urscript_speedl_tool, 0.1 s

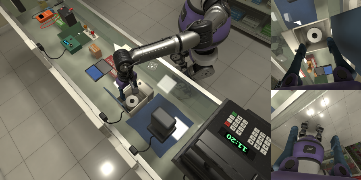R 6 582 1017, 0 100 0, 3 0 100, 100. L -75 691 366, 2 99 -11, -73 -6 -68, 65. Camera 829, -6 88 48, 100 7 0

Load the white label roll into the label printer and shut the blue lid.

speedl(in_tool([0.000, 0.000, 0.000, 0.00, 0.00, 0.00]), a=5) # right
rq_move(0) # right
speedl(in_tool([-0.079, 0.059, -0.144, -0.62, 0.03, -0.05]), a=5) # left
rq_move(113) # left
